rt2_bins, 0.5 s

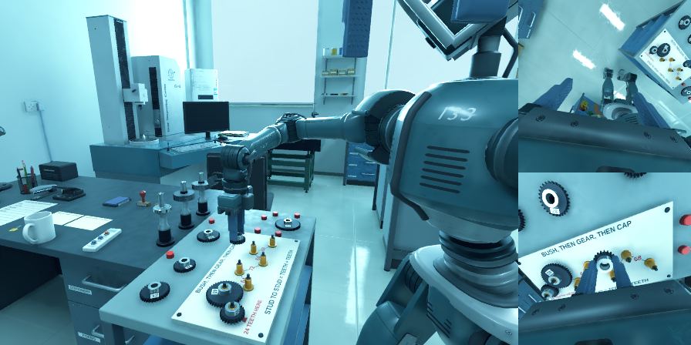R 422 -264 92, 0 0 -100, -53 -85 0, 28. L 341 239 491, 0 0 -100, 0 -100 0, 110. Base. Camera 462 427 445, -14 -96 -26, -99 14 0

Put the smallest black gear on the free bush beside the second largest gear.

0 117 214 124 129 129 142 255 128 128 128 128 128 128 0 128 128 128
